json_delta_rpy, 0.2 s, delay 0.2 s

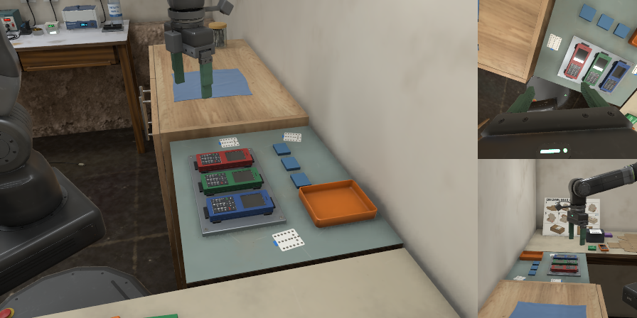R 398 -194 180, 0 0 -100, -11 -99 0, 93. Camera -47 -774 469, 59 59 -55, 70 -71 -1

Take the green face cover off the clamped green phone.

{"arm": {"position": {"x": -7.8, "y": -28.8, "z": -12.7}, "rotation": {"roll": -0.4, "pitch": 0.0, "yaw": -7.7}, "grip": 0.55}}
